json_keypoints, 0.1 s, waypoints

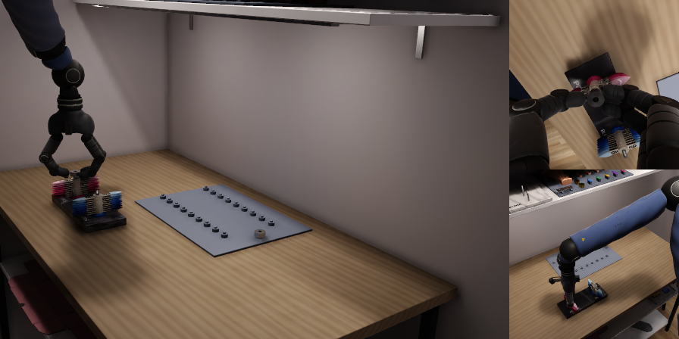R 627 -474 78, 0 0 -100, 41 -91 0, 24, tips 0 -24 158, 15 22 160, -15 23 160. Base. Camera -592 -1293 534, 92 26 -29, 28 -96 3
{"arm": {"points": [626.9, -474.0, 197.7, 618.1, -454.1, 77.7, 635.9, -494.2, 77.8], "thumb": [0.0, -23.8, 158.0], "index": [15.2, 22.3, 159.7], "middle": [-15.2, 22.9, 159.6]}, "base": [0.0, 0.0, 0.000]}

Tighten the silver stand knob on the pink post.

{"arm": {"points": [626.9, -473.4, 198.0, 619.5, -456.1, 78.0, 634.5, -491.2, 78.1], "thumb": [0.0, -18.8, 158.0], "index": [15.2, 17.3, 159.7], "middle": [-15.2, 18.9, 159.6]}, "base": [-0.1, 0.0, 0.000]}
